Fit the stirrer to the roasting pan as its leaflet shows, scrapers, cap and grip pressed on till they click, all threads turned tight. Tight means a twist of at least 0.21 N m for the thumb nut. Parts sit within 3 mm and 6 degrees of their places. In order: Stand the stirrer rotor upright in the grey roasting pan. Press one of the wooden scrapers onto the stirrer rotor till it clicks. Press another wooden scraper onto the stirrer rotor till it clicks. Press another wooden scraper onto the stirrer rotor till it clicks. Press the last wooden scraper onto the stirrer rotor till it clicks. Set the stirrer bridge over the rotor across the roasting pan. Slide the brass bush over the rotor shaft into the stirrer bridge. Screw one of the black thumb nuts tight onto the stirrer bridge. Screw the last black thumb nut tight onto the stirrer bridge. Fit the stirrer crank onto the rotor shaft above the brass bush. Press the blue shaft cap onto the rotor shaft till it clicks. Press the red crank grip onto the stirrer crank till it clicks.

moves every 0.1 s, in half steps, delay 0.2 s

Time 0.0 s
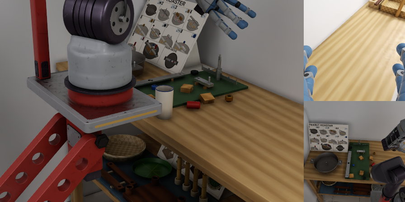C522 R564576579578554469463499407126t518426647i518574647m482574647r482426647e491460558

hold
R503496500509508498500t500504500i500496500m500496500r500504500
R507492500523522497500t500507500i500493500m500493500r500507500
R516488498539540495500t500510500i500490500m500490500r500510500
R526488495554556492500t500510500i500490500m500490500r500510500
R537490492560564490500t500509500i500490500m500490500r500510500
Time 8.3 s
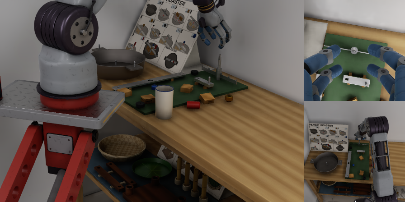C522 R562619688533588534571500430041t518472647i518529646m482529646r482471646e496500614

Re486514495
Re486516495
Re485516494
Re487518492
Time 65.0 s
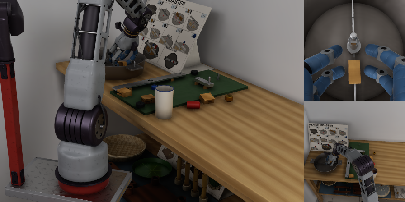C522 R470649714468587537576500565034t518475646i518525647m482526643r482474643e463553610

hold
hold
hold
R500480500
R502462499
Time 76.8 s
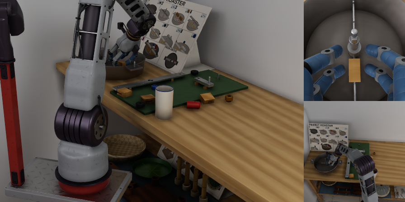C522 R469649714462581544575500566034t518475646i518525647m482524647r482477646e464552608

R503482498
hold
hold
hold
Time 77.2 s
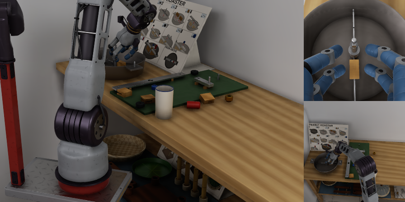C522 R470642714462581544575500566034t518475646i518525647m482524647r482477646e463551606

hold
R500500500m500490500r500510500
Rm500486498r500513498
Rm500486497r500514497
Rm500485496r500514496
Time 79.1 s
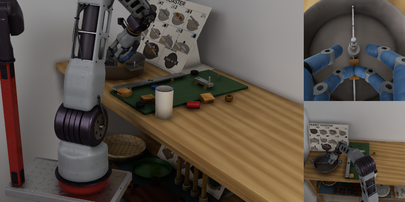C522 R470644714462581544575499566033t518475646i518525647m482506643r482494643e463552607

R497506500m500486494r500512497
R499498498
R500492500m500491497r500510497
R500488500m500493497r500506497
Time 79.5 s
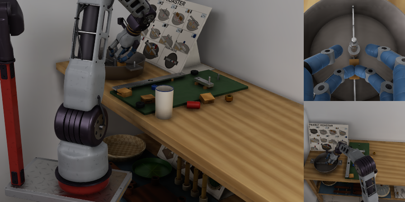C522 R470644714462582544575500566033t518475646i518525647m482506644r482495644e463552607

R500486500m500494497r500505497
R500490500m500494497
Rr500505497
hold
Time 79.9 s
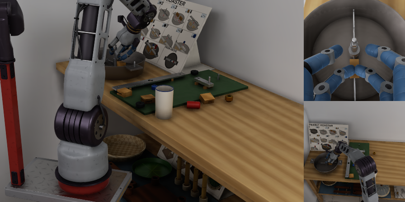C522 R470642714462581544575500566033t518475646i518525647m482506644r482494644e463551606

hold
R502482493500494500500t500501500i500499500m500518502r500482502
R508464484500484503500t500497500i500503500m500521502r500478502
R521452454500468507500t500495500i500505500m500522502r500478502
R532454423502456509500t500495500r500487501
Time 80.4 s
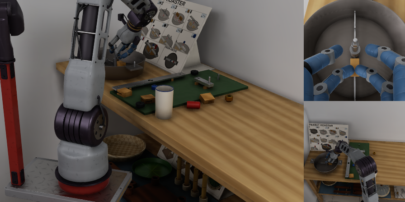C522 R470639713460581543573500569033t518475646i518525647m482513645r482488645e463551605

R540462407502454509500
R542478400500454507500
R543488397499454508500
R541492396499456508500
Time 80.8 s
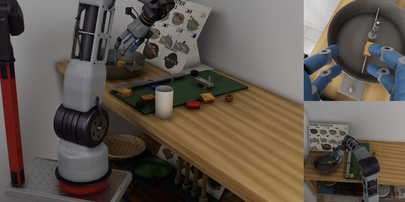C522 R478629693443577527545502589043t518470646i518530647m482530646r482470646e466550600

R543500397499456508500
R541504396499456508500
R541510396499456508500
R541514396499456508500
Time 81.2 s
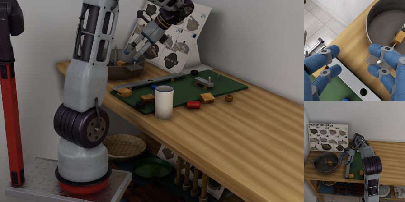C522 R486628673433574510518503598043t518470646i518530647m482530646r482470646e470551598

R541524399499454508500
R539530403500454507500
R536540415499456506500
R530546430499460506500
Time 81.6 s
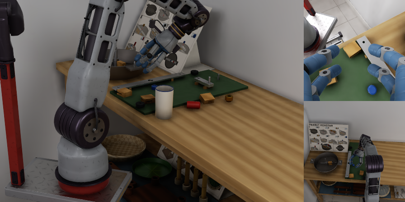C522 R495632650429569488485502599043t518470646i518530647m482530646r482470646e475551598

R518548454499468506500
R509542476498476504500
R503526490498486501500
hold
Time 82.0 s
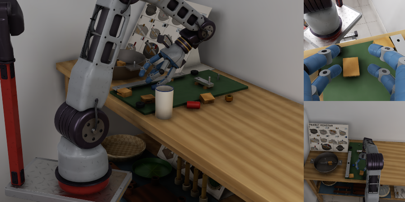C522 R501642636431566469459500591043t518470646i518530647m482530646r482470646e481554602

hold
hold
R504512499
R506526498
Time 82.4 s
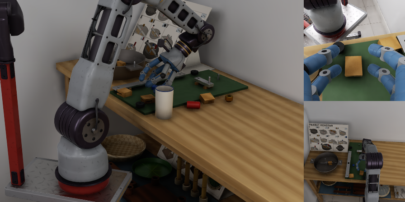C522 R501643636432566468457500590043t518470646i518530647m482530646r482470646e481554602

R504532499
R501530502
R500524500
R500518500
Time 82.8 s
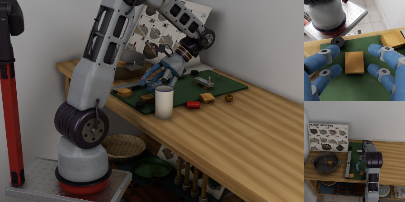C522 R502649636432566467457500590043t518470646i518530647m482530646r482470646e484556604

R500510500
hold
hold
R500500500m500491500r500509500
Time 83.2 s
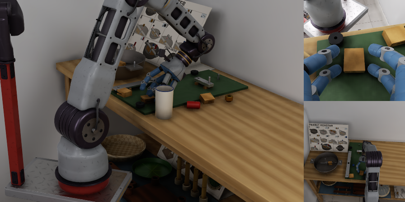C522 R501652636432566468457500590043t518470646i518530647m482530646r482470646e485556605

Rm500487499r500513499
Rm500482495r500518495
Rm500482494r500518494
Rm500482494r500518494
hold
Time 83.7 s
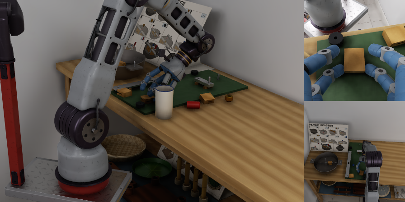C522 R501652636432566468457500590043t518470646i518530647m482524646r482476646e485556605

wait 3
R500490500
R501478502500502493500
R507470510501514464500
R513466518500528434500
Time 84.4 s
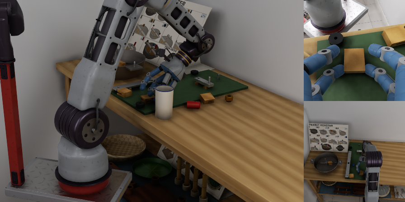C522 R502650636432566468457500590043t518470646i518530647m482523646r482477646e483555604

R517472525501534419500
R520482530502536416500
R523490533501536419500
R523496533502534420500
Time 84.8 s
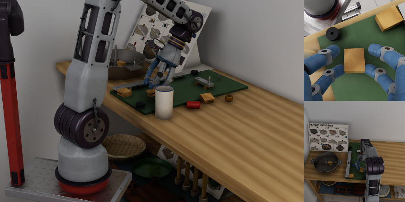C522 R506645641467592478481516597043t518470646i518530647m482523646r482477646e464548590

R523504533502532426500
R519508531502530430500
R516514528502526436500
R513516523501524439500
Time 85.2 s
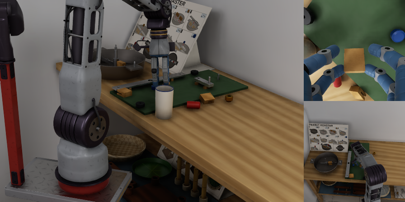C522 R511645647512597481512518598043t518470646i518530647m482523646r482477646e457547585

R510524520500524444500
R506526515502520453500
R503524508501512472500
R501518502502504489500
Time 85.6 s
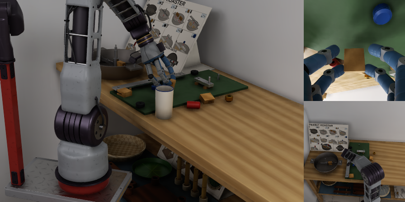C522 R516648652550583475536506593043t518470646i518530647m482523646r482477646e457548591

R500510500
hold
hold
hold
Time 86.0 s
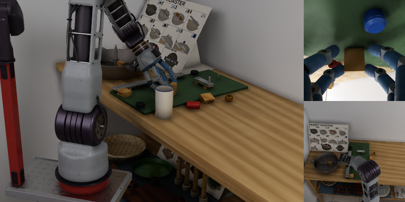C522 R516652653560575473541500591043t518470646i518530647m482523646r482477646e457549596

Rm500513500r500487500
hold
Rr500487500
Rm500510500r500491500
Rm500502500r500498500
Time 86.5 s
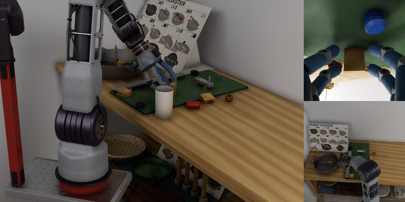C522 R516652653560576473541500591043t518470646i518530647m482534646r482466646e457549596

Rm500499500r500502500
hold
hold
Rm500499501
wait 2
R500492500t500499500i500501500m500497500r500503500
R500480500502504499500t500501500i500499499r500502500
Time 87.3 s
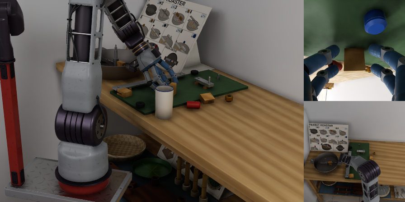C522 R516652653560576473541500591043t518470646i518530647m482535647r482465646e457549596

R503462500512516503500t500505499i500493498m500492498r500507499
R506450501526530511500t500499500i500501500m500497500r500502500
R509454498539546515500r500501501
R512464499549558518500t500497501
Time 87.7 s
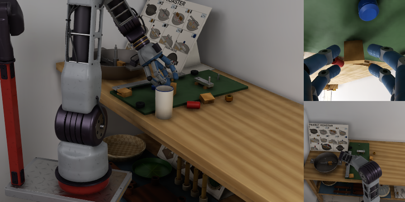C522 R517645653554580474552493585038t518472646i518526645m482529646r482470646e456548591

R514472499553562520500
R516478498553562520500
R516484498553562520500
R513490498555562519500
